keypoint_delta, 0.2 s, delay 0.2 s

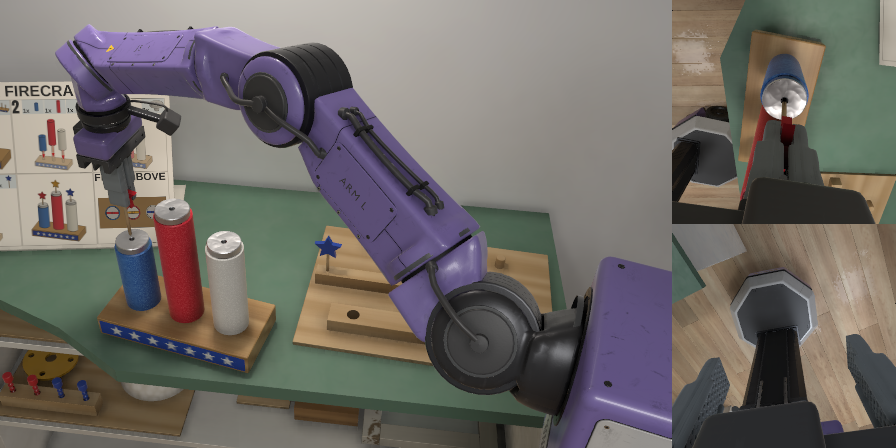R 572 531 556, 0 100 0, 93 0 -36, 94. L -291 637 830, 0 100 1, 30 -1 95, 7. Base. Camera 894, 2 64 77, 100 -3 0

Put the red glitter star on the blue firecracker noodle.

R500500500 L499521498500500496504500510 B500500500
